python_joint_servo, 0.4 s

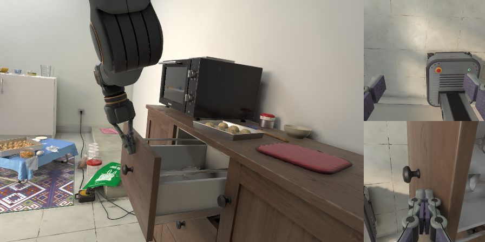R joints 6 20 77 0 -84 1, 444 -427 721, -2 -34 -94, -5 -94 34, 0. L joints 1 0 106 0 -107 0, 422 217 812, 0 0 -100, 0 -100 0, 106. Torso joints 750. Camera -231 -229 944, 87 -47 -17, -45 -88 12
right.servo_j([0.107, 0.344, 1.352, 0.000, -1.467, 0.016])
right.gripper.move(0.000)
left.servo_j([0.014, 0.001, 1.854, 0.000, -1.868, 0.000])
left.gripper.move(0.106)
torso.move(0.750)

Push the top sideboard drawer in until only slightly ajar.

right.servo_j([0.136, 0.503, 1.220, 0.155, -1.366, -0.048])
left.servo_j([0.014, -0.001, 1.854, -0.002, -1.868, 0.000])
